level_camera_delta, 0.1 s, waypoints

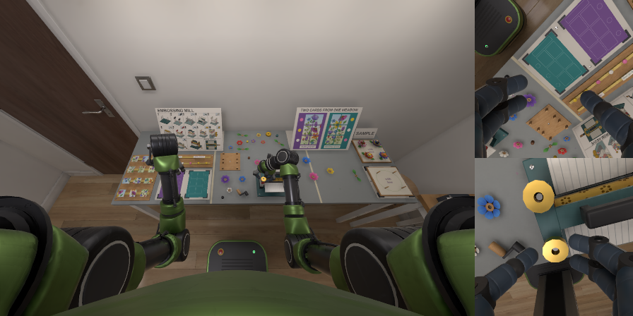R 144 795 377, 0 100 0, 99 0 -17, 31, tips 0 -25 145, 12 23 146, -12 23 146. L -280 627 359, 0 100 0, -66 0 75, 53, tips 0 36 145, 12 -34 146, -12 -35 146. Base. Head 0 57. Camera 940, 0 84 54, 100 0 0

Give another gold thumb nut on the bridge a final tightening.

R500507500501498500488t500510500i500497500m500491500 L500500500500501500499t500499500i500500499m500500500 B500500500 E498500
